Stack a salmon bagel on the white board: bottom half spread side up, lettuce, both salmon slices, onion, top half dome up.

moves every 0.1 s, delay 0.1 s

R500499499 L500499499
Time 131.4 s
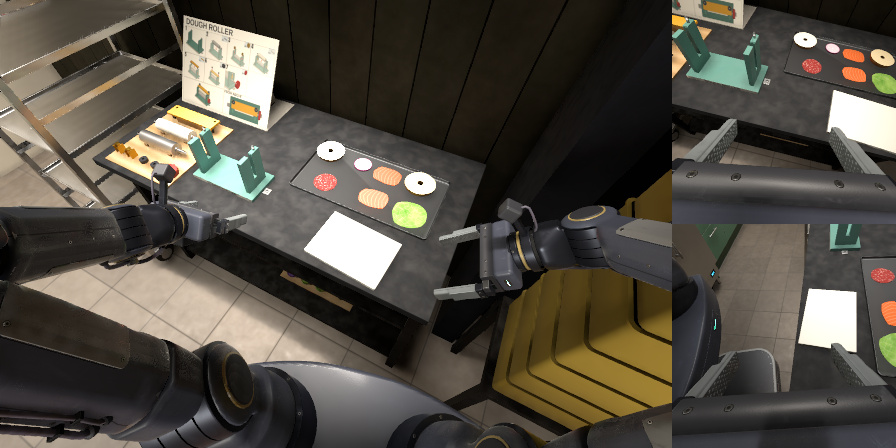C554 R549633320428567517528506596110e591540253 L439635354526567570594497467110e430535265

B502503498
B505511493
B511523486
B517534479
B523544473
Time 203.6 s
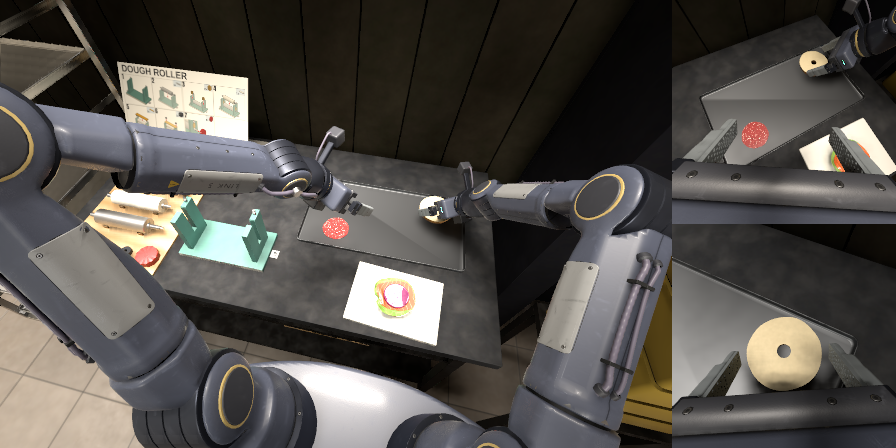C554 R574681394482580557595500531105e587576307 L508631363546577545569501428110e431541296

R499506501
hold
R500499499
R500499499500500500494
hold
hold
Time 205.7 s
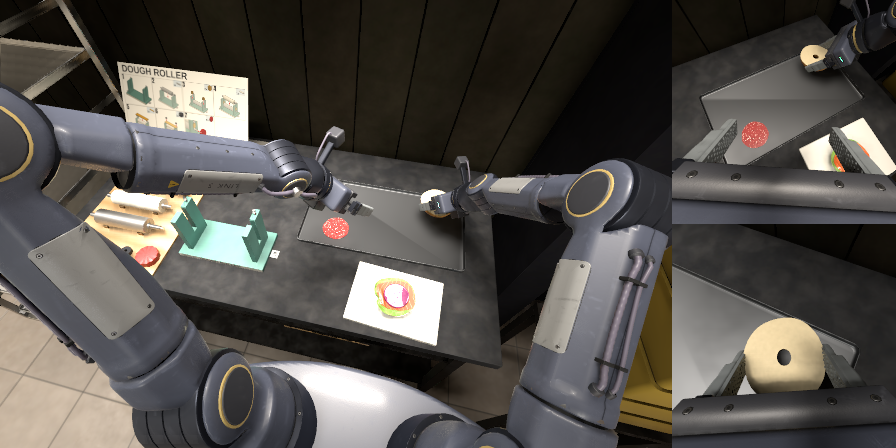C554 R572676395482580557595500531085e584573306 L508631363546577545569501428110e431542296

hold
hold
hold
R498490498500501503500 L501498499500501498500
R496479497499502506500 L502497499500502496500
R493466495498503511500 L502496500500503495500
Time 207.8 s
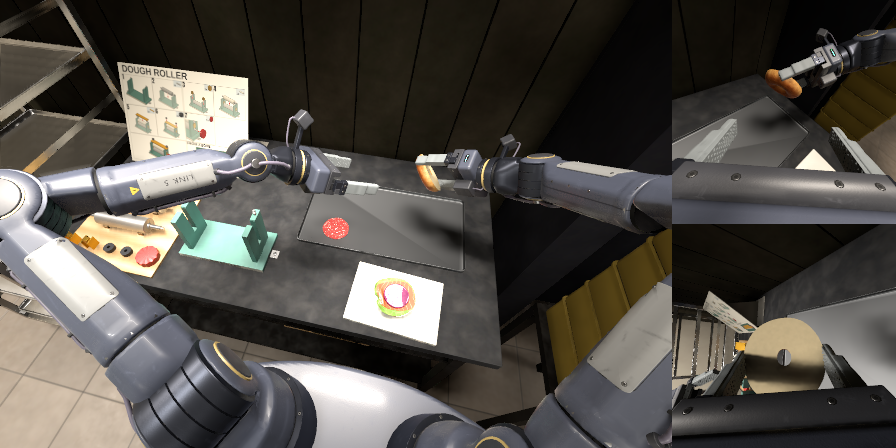C554 R553633383432548556558582499084e597559287 L514619366587541526539475411110e396583312

R489481491496505518500e512503493 L504490501501506490500e494546511
R489480491496505518500e510502493 L504490501501506489500e496552512
R489481492497505518500e509503493 L503490501501505490500e500550511
R489481492497505518500 L504490501501506490500e503547510
R489481491496505519500 L504489501501506490500e506542509
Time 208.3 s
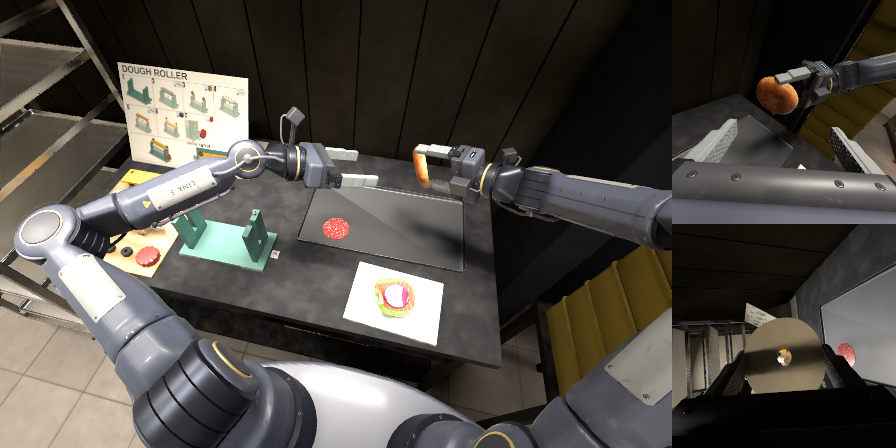C554 R547624379426529560529595490084e603560282 L516614368595524518525471408110e393607318

R489480491496504519500 L504489501500506489500e508539508
R490481491497504518500 L503490501500506489500e511536508
R490480492497505518500 L503489501501506489500e512535507
R490482492496505518500 L503490501501506490500e515539507
R490481492496505518500 L503490501501505490500e519540507
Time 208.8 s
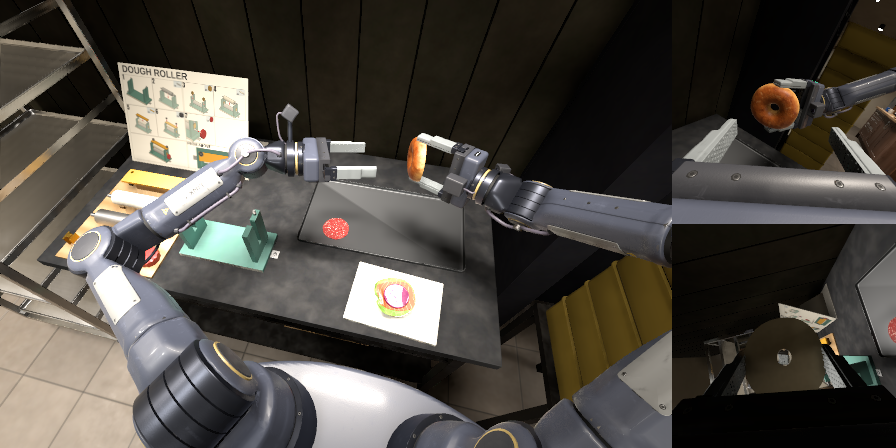C554 R542615375425508566495598482084e607561279 L518610369600505507508468406110e397627321

R490481491497505518500 L503491501501505490500e519535506
R491481491497505518500 L503491500501505491500e518527506
R492483492497505517500 L502492500500505493500
R492483493497504515500 L501493500500504494500
R494487494498503512500 L501495500500503495500
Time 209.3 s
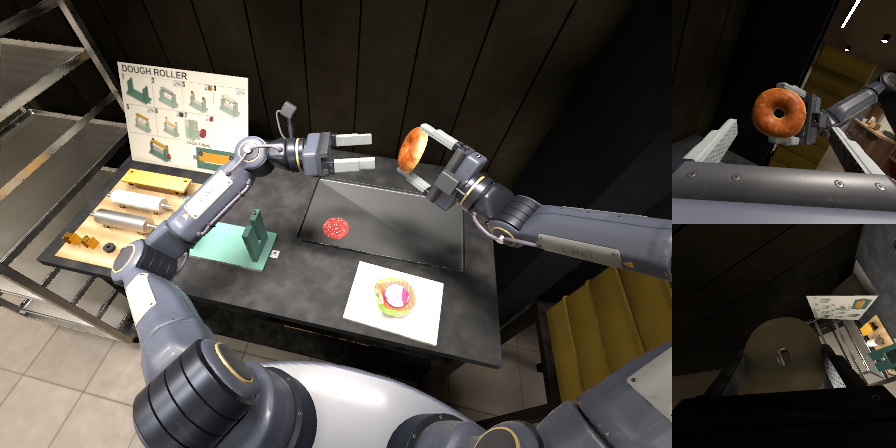C554 R537605372432490572464590478084e609562277 L519605370599490498495469405110e405642324

R496490496499502509500 L501496500500502496500
R498495497
L500498499
R500499498500500500500
R500499499
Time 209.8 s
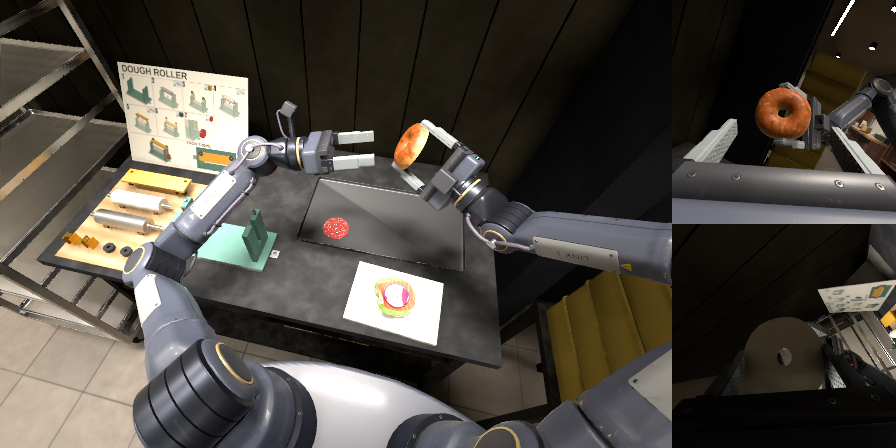C554 R535602370435484574454586477084e609562277 L519604370599486496491469405110e408646325

L502499499
L509498498501500500500
L518497498
L528495497
L533494497501500500500
L529495497
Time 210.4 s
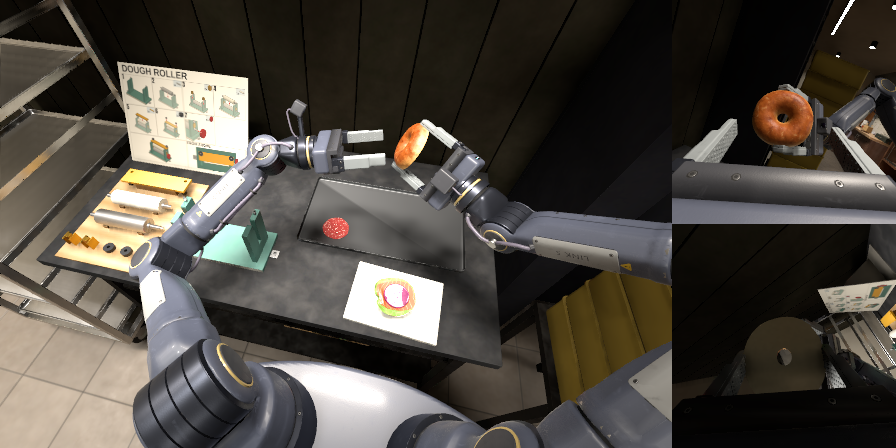C554 R536602371435484574454586477084e609562277 L528603369599486495491470405110e414644330

L523496498
L516497499
L513498498
L507498499
hold
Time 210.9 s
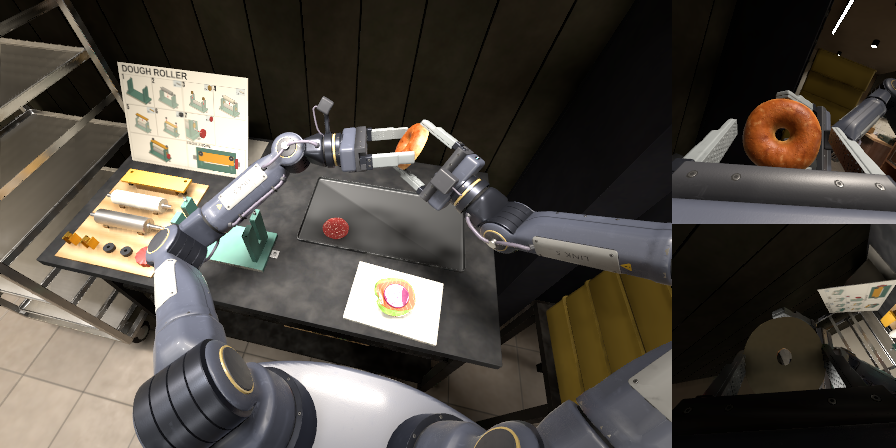C554 R535602371435484574454586477084e609562277 L537601369599486495491471405110e419642334

hold
L500499498500500500494
hold
hold
L499500499500500499494
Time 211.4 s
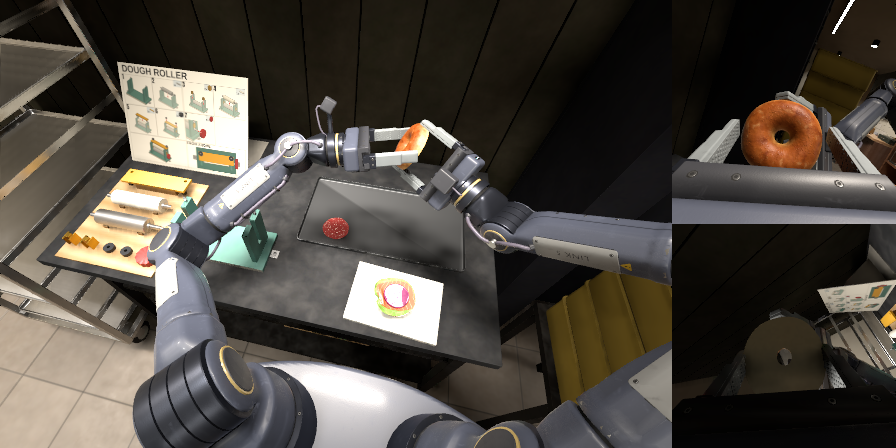C554 R535602371435484574454586477084e609562277 L538601369599486495491470405104e419642334

hold
L499499499500500500494
hold
L500499499500500500494
hold
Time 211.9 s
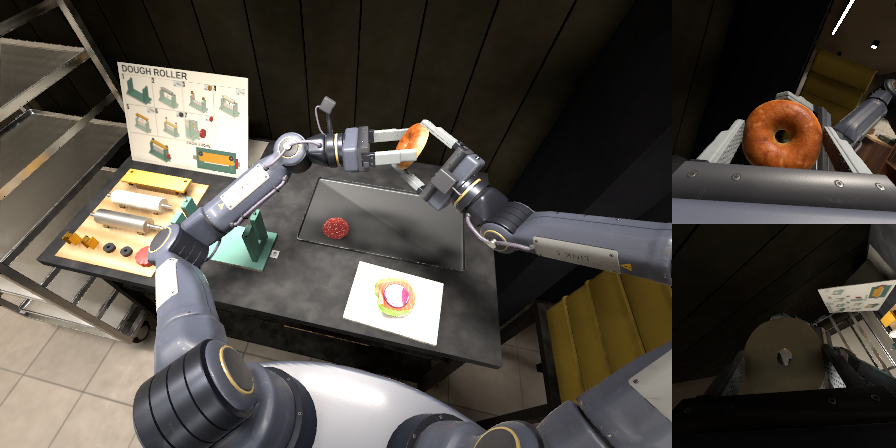C554 R535602370435484574454586477084e609562277 L538601369599485496491470405087e419642334

L500499499500500500497
L500499498
hold
R500500499500500500526
L500499499
hold
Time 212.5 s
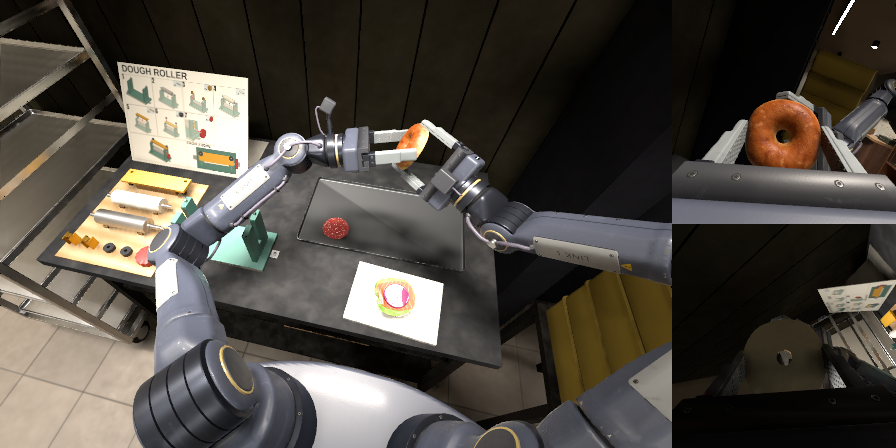C554 R535602370435484574454586477084e609562277 L538601369599485496491470405085e419642334

hold
R499499499
hold
R500499498
R504500493
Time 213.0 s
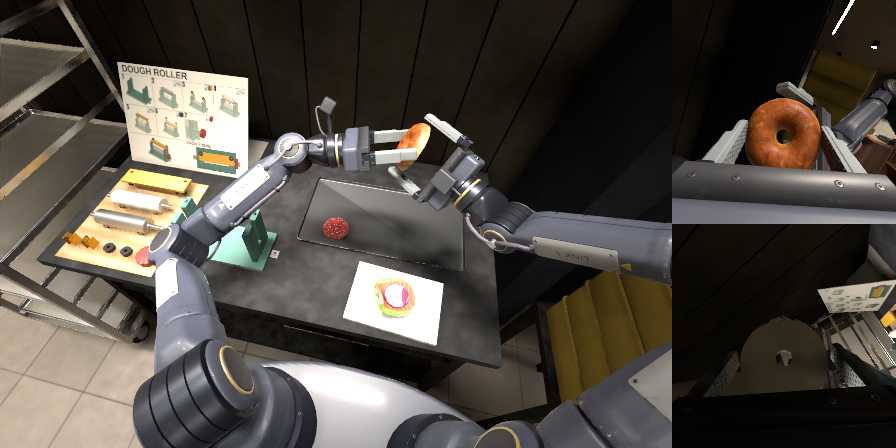C554 R535602371435484574454586477110e609562277 L538601369599485496491470405084e419642334

R509501488
R516503481
R520504477
R517503479
R512502485
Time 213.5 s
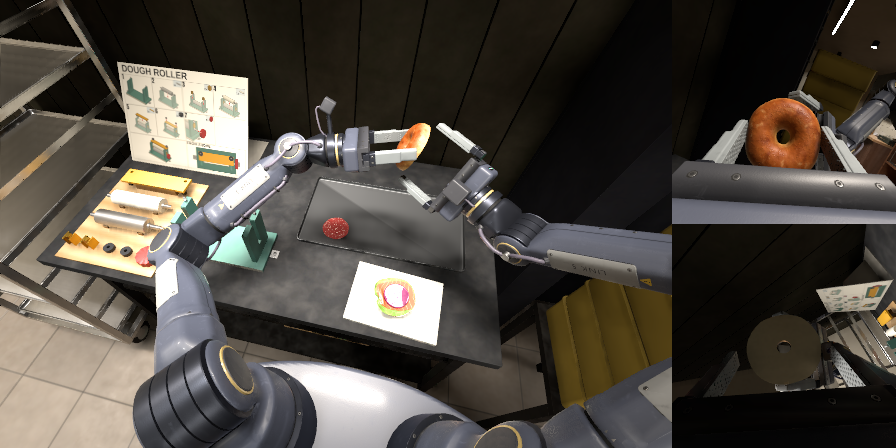C554 R541603364435485574454586477110e611560271 L538601369599485496491470405084e419642334

R506501492
hold
hold
hold
R501499498501500498500 L500506495501500503500
R503499496501499494500 L501514490502500506500
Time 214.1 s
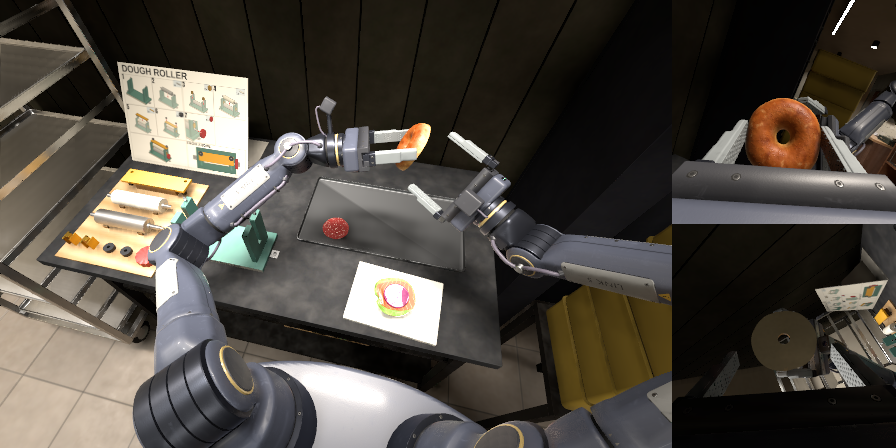C554 R544604360435485574454586477110e612559267 L538601369599485496491470405084e419642334

R506498494502497490500 L501524484503500511500
R508498493502496487500 L501531479504501514500
R509498492503496485500 L501536476504501516500e482472497
R510498491503495484500 L502539475505501518500
R510498491503495484500 L501540474505500519500
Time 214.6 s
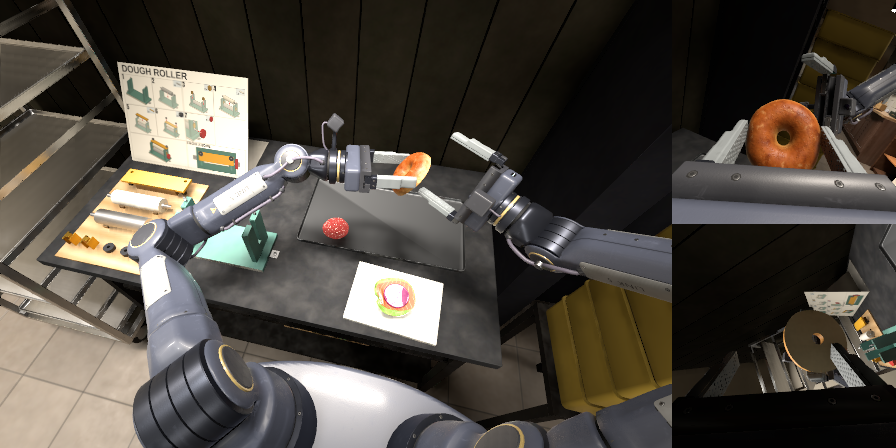C554 R548604358429494570471593478110e609554262 L538614361600505494496474404084e412634332

R510499491503495484500 L501540474505500518500
R511498491503495483500 L500541474505501518500
R511498491503495483500 L500540475505501518500
R511498491503495483500 L500540475505501519500
R511499491503495483500 L500540474505501519500
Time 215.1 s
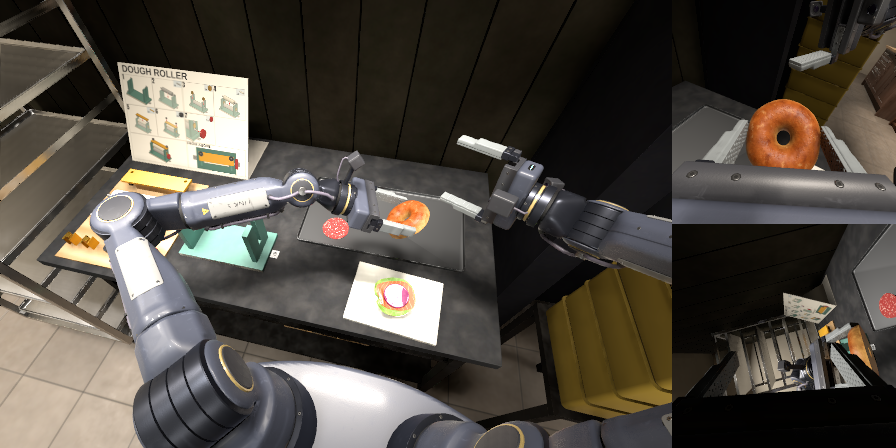C554 R553603354424513564501598482110e603547254 L539636349593537496502483402084e408613333

R511498491503495484500 L500540474505501518500
R511498491503495484500 L499539475504500518500e541432502
R511498491503495484500 L499537476504500517500e554428499
R511499492503496485500 L498534478505500516500e566430492
R509499493503497487500 L498531480504501515500e575437485
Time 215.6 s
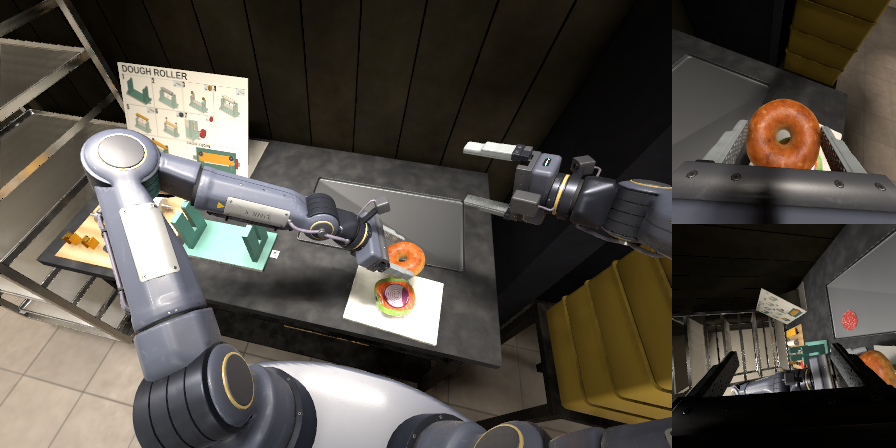C554 R559603349425532558531594489110e597543249 L539656336577564499505492400084e426581334

R507499494502497490500 L498526482503501513500e579445477
R506498494502497491500 L498522485502500511500e574458475
R506499495502497492500 L498519488502499509500e562473477
R504499496502498493500 L498516490503500508500e550485481
R503499497501499495500 L498512492502500506500e533492486
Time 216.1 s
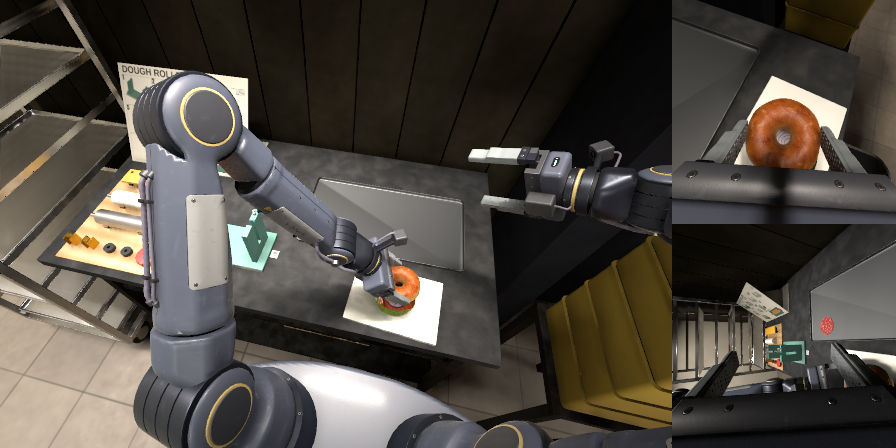C554 R563603347429543556549587495110e594541246 L538669328562578502506498400084e461556324

L498505496501500503500
hold
hold
hold
L499507499
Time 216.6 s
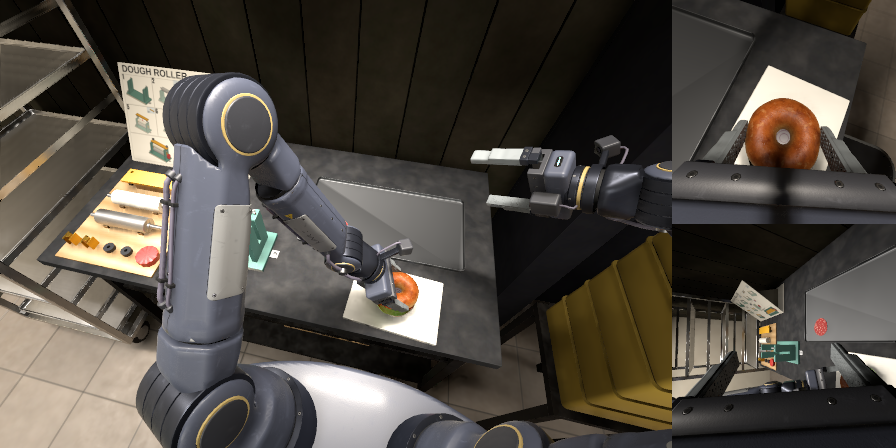C554 R564602346431546556553585496110e593540245 L538672326558582504506500400084e470554320

L499514499
L500515499
L500511500500500500522
L499506499
hold
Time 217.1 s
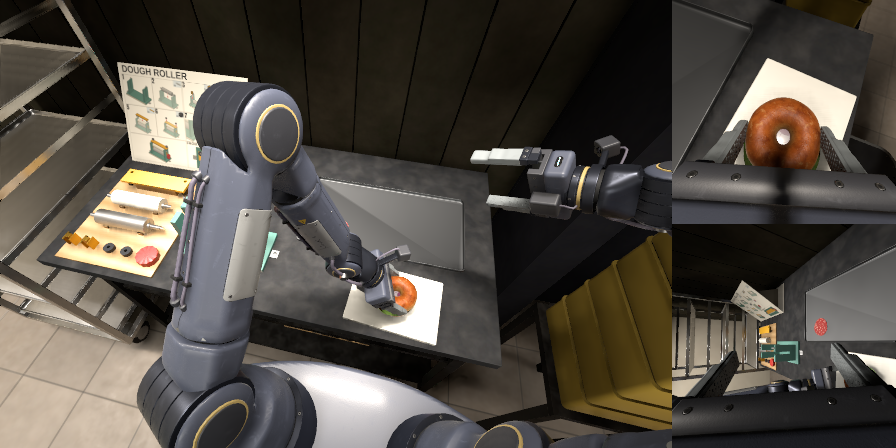C554 R564602346431546556552585496110e593540245 L538678327558582504506500400084e477556321

hold
hold
hold
hold
hold
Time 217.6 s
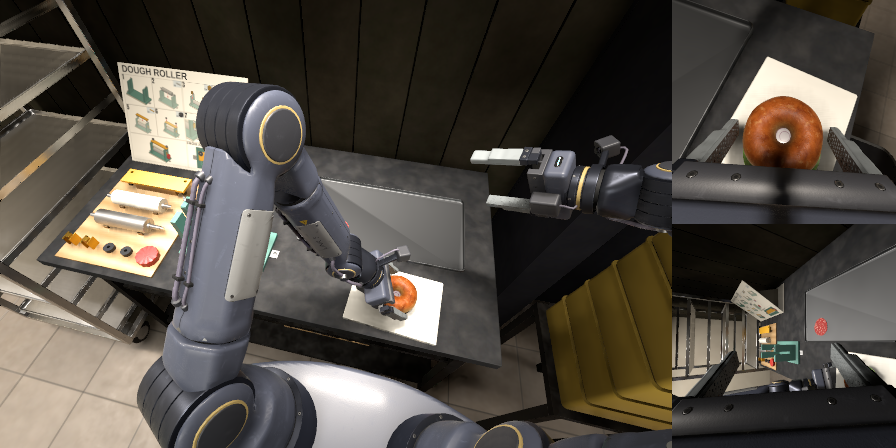C554 R564602346431545556552585496110e593540245 L538678326558582504506500400106e477557321

hold
L497490499
L495479499500500499500
L489466500501500495500
L483459501501500489500
L478457502501500484500e433491495
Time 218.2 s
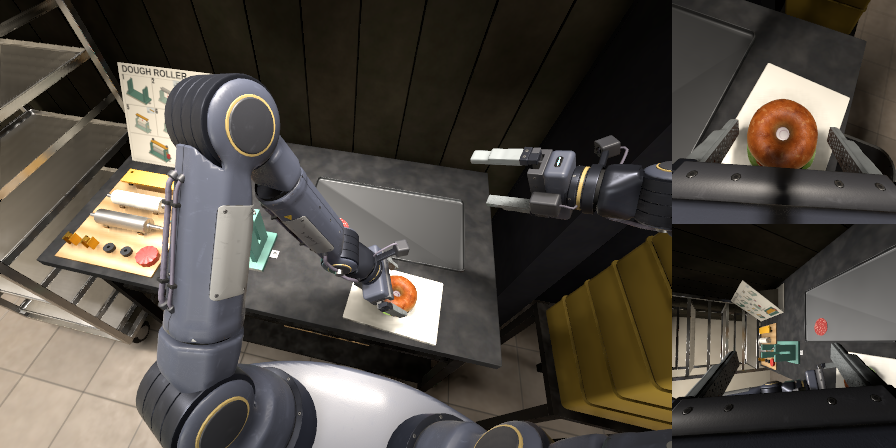C554 R564602346431545556552585496110e593540245 L536671326560580504506501400106e468553319

L478462502501500482500e440496493
L479465503501500481500e452497490
L481469501501501482500e465497488
L484475501501501485500e475498489
L489483501500500490500
